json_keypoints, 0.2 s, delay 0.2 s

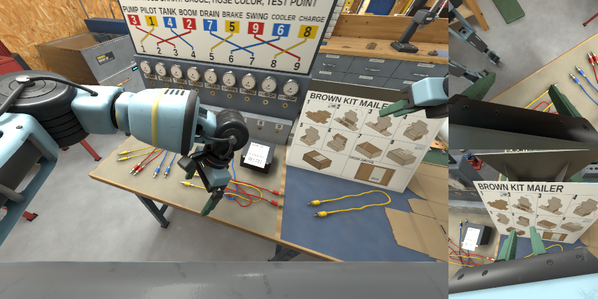R 503 -441 308, 58 0 -82, 0 -100 0, 27. L 358 75 148, -22 42 -88, 88 47 1, 110. Base. Head 0 47. Camera 143 0 548, 68 0 -73, 0 -100 0
{"right": {"points": [433.9, -441.3, 406.0, 503.0, -417.8, 307.9, 502.9, -464.8, 307.8]}, "left": {"points": [383.7, 24.7, 253.4, 415.2, 105.5, 148.0, 300.4, 44.4, 147.1]}, "base": [0.0, 0.0, 0.000], "head": [0.001, 0.819]}

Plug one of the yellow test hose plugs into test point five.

{"right": {"points": [433.6, -441.4, 406.1, 503.0, -417.8, 308.2, 502.9, -464.8, 308.1]}, "left": {"points": [383.4, 24.4, 253.6, 414.9, 105.1, 148.1, 300.1, 44.0, 147.2]}, "base": [2.2, -9.8, -0.016], "head": [0.000, 0.818]}
